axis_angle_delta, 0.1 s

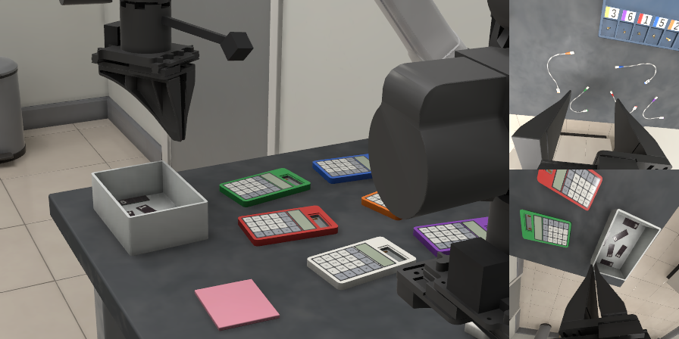R 475 -268 93, 3 2 -100, 79 61 3, 4. L 400 291 112, -1 2 -100, -1 100 2, 75. Camera 744 605 434, -35 -85 -39, -93 38 1

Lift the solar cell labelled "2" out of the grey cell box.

right position: 1.9 0.8 -0.7; rotation: 0.00 0.04 -1.00 14.5; gripper: 0.0
